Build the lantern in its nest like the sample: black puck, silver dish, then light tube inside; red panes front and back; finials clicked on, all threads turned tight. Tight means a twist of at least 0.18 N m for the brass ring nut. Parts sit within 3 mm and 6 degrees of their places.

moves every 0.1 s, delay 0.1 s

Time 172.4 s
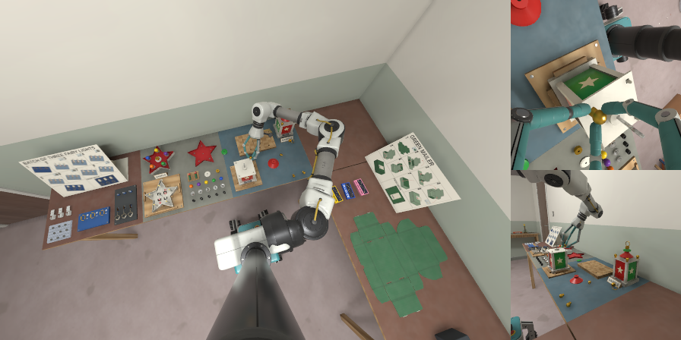C569 R497738365483587453442453433017t500486699i513507699m486507699e579654350

R568520513514508479500e525483489
R568521513515508479500e524485487
R568521513516508480500e523487487
R568522512517508480500e524490486
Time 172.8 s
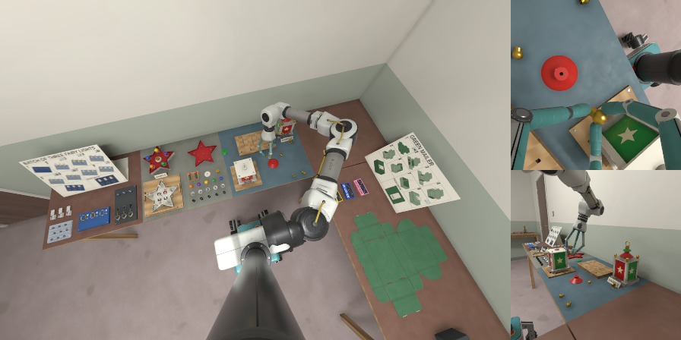C569 R522746371502595469428480434017t500486699i513507699m486507699e588648346

R568521512517509481500e523493486
R567522512518509482500e524499485
R567522513519509483500e525506484
R568523512519509483500e526511483
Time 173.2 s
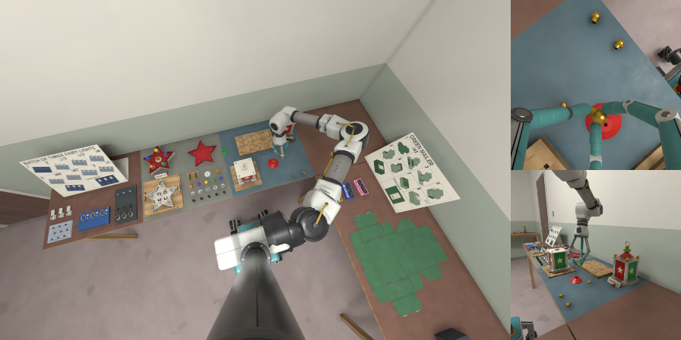C569 R546754377520597487420509441017t500486699i513507699m486507699e596645341

R568523512520508484500
R566525512520508485500e524517481
R563530511520507486500e520518484
R551540509516506489500
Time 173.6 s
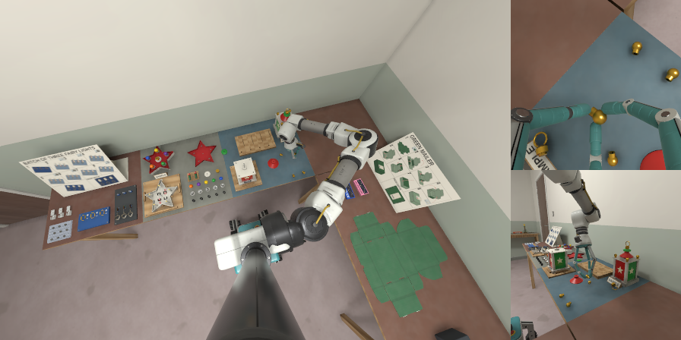C569 R570762383537593505418536455017t500486699i513507699m486507699e605649335

R537547507512504492500e503527497
R520544503507502495500e495527503
R509535501504501498500e495522503
R502519499
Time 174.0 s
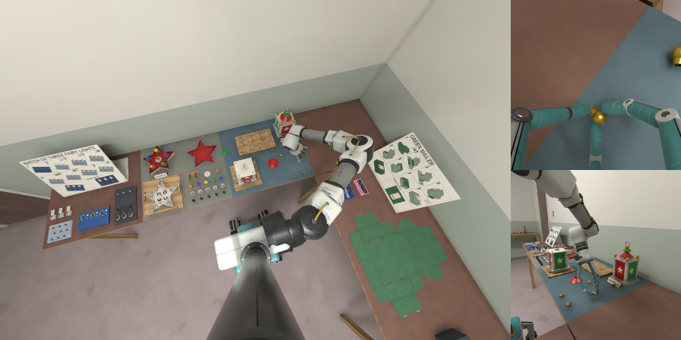C569 R583777386546588515420548464017t500486699i513507699m486507699e606657334

hold
R499501499
hold
R499499499
hold
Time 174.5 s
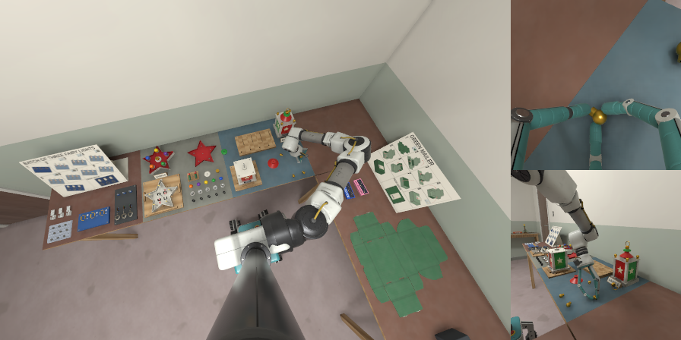C569 R583781386546587516420548465017t500486699i513507699m486507699e605660334

Rt500502500i496499499m504498499
Rt500499500i500500501m500500501
Ri501500500m499501500
Rt500498500i501501500m499501500
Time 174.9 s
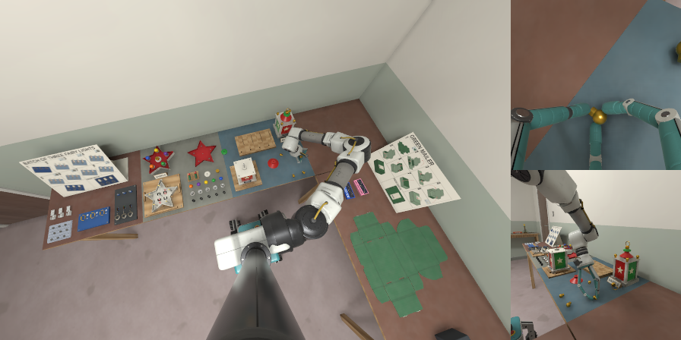C569 R583781386546587516420548465019t500485699i514508700m485508700e605660334

Rt500498500i502501499m498501499
Rt500497500i502502500
Rt500495500i504503500m496502500
Rt500495500
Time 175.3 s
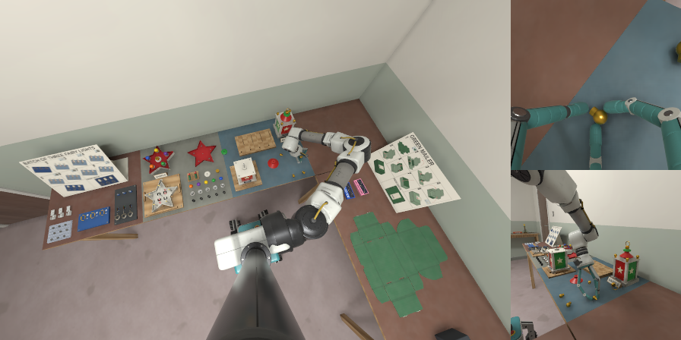C569 R583781386546587516420548465024t500482699i516509699m484509699e605660334

hold
Rm498502500
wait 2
R499488499m499502501
R498477498
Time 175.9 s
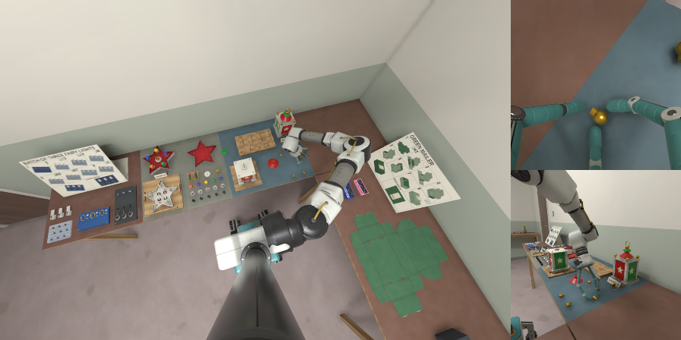C569 R583781386546587516420548465031t500478699i519511699m481510699e605660334

R491466495501501501500
R484465492502501503500m501499500
R485480493502501503500
R492498495501501502500
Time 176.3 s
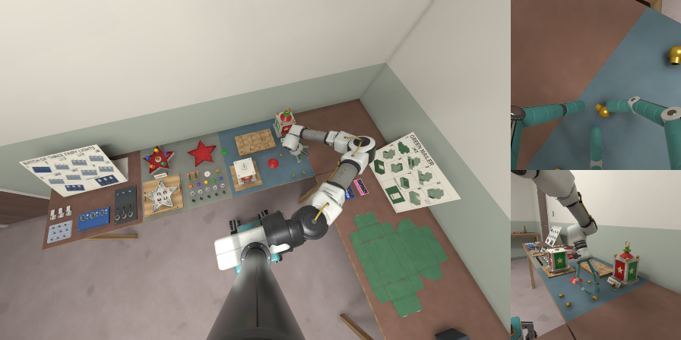C569 R581772386545588517419548466032t500478699i519511699m480512700e608656332

R498506498
R500505499
hold
hold
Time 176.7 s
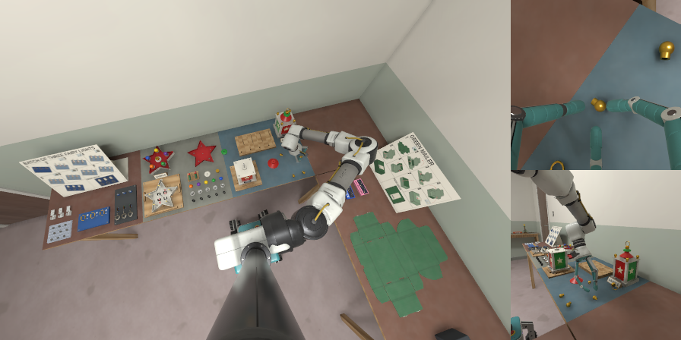C569 R579772385543589517418546467032t500478699i519511699m481511700e609657332

hold
R502505499i499500500m501499500
R505512500501499501500t500505499i494497498m506496498
R508518501t500502500i499499500m501499500
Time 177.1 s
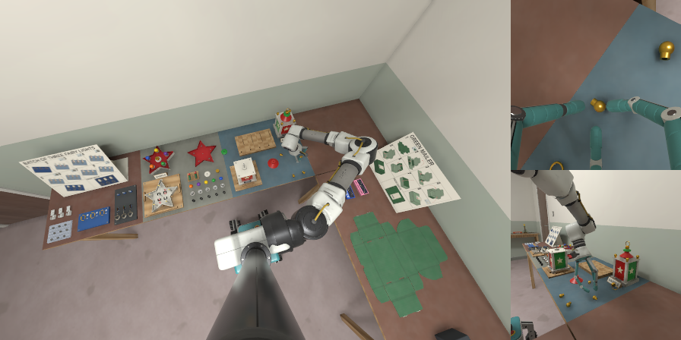C569 R579773385543589517418546467031t500478699i519511699m481511700e609657332

R509519502
R508517502500499500500
R506514501t500499500e496504503
R504508501
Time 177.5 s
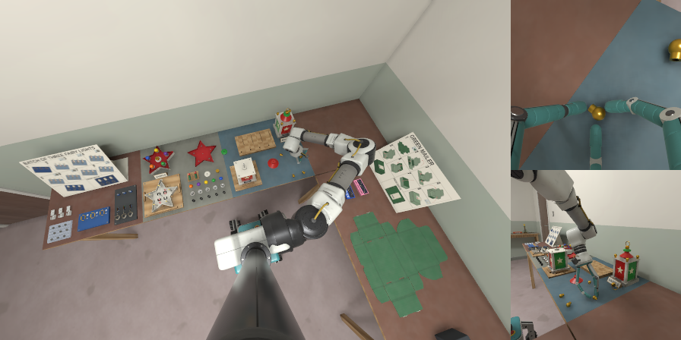C569 R582779386542589518418546466027t500480699i518510699m482510700e609659332

hold
Ri500501500
Rm499502500
R501501499i501502501
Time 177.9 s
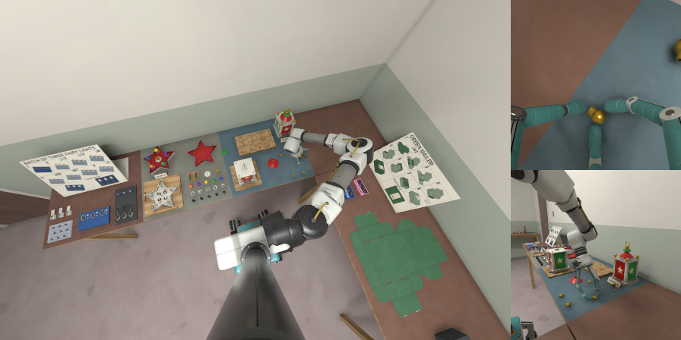C569 R583782386542589518418546465027t500479699i518509699m483509699e608660333

hold
Rt500505500i497500501m503499501
Ri497499501
Rt500505500i496499501
Rt500505500i496499500m504499500
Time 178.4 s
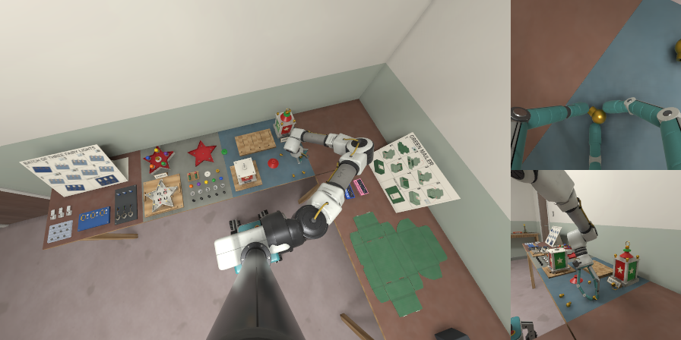C569 R583782387542589518418546466020t500484699i515507699m485507699e608660333

Rt500499500i495499500m504499500
Rt500502499i496499499m504499499
Rt500505498i493498498m506498498
Rt500506498i494498498
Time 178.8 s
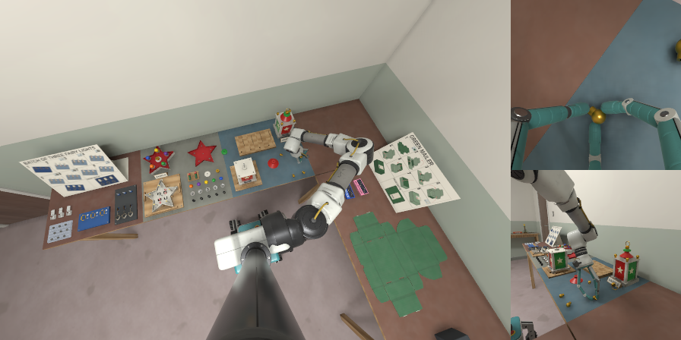C569 R583782387542589518418546466018t500484699i514506699m486507699e608660333

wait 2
Rt500504499
R500498498
R500497498
R500496498
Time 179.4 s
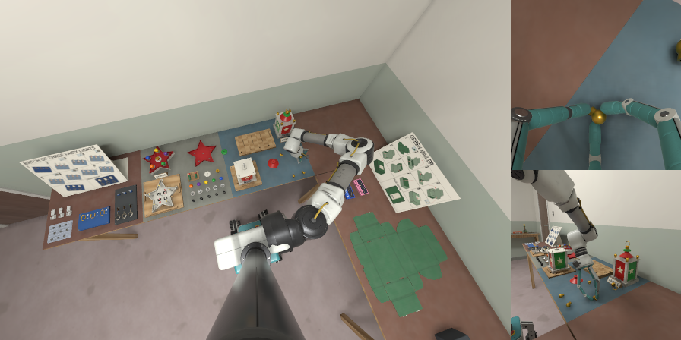C569 R583782386542589518418546466017t500485699i513506699m486507699e608660333

R500493499
R499490499t500502500i494498498m507497498
R496481498499500500500
R491473497498499501500i493498498
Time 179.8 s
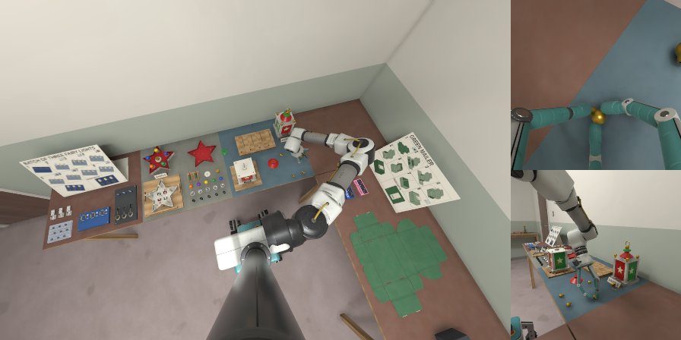C569 R583780386542589518418546466016t500487699i513506699m486507699e609659332

R475467494493497504500t500502499i493499498
R459466491488495507500
R445466489483493510500
R438468488481492512500e483493515
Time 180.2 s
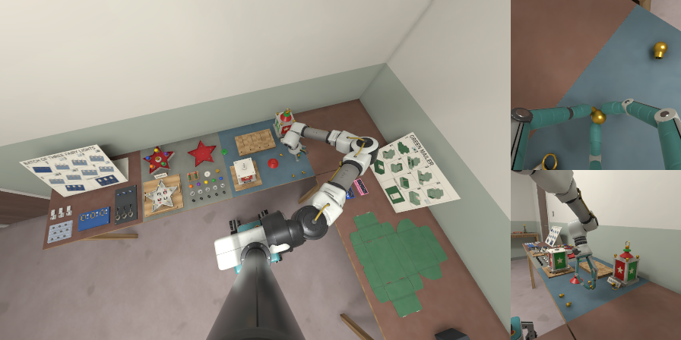C569 R574770384537592511417538459016t500487699i513506699m486507699e609656331

R435469487481491513500e480493517
R434470487482491514500
R434470486482491515500
R434470486482491515500
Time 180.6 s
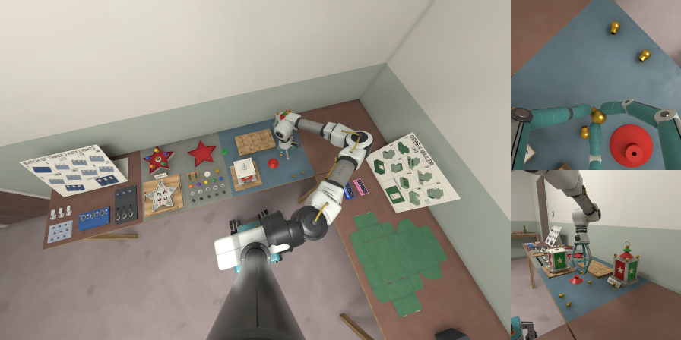C569 R552760379523597494419515444016t500487699i513506699m486507699e603653337

R435470486483491516500
R435471486483492516500
R435472486484492517500
R434472486485492518500i493499498e474506515
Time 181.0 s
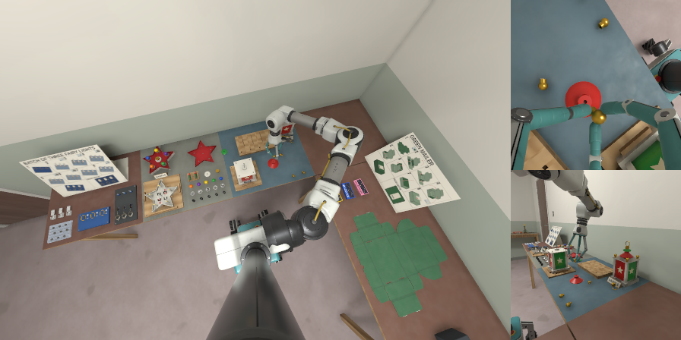C569 R529751373506597475424488436016t500487699i513506699m486507699e595654342

R434472486485491519500t500501500
R435472486486492519500
R435473486487492519500
R435472486487493520500m508498498
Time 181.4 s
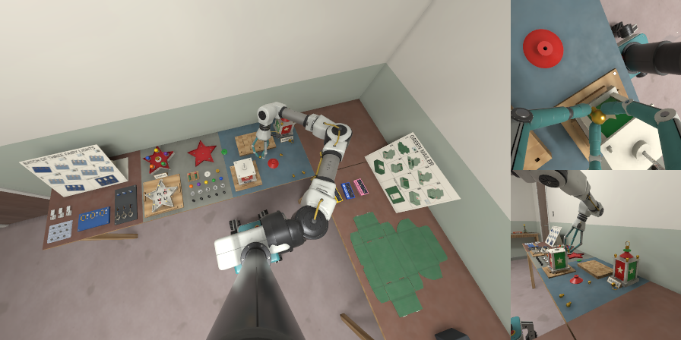C569 R505741368490590459436462433016t500486699i513506699m486507699e586656347

R435473485488493521500
R435476485488494521500
R440490486489494520500
R447507488491495517500
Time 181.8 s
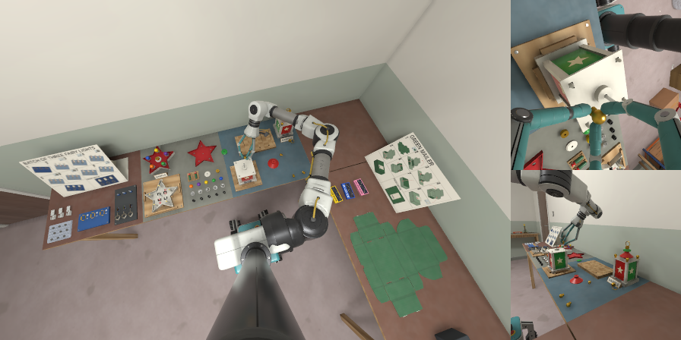C569 R483732362473579445454439435016t500487699i513506699m486507699e576662351

R464520491494497512500
R480525494
R493519497
hold
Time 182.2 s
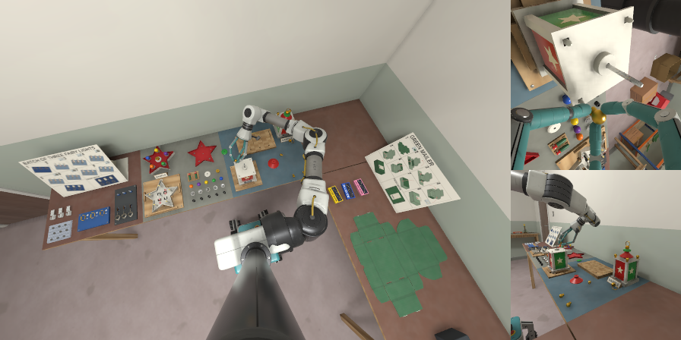C569 R471737359466571438465429439016t500487699i513506699m486507699e568671352

hold
hold
hold
Rm508498497
R498501499499500499500
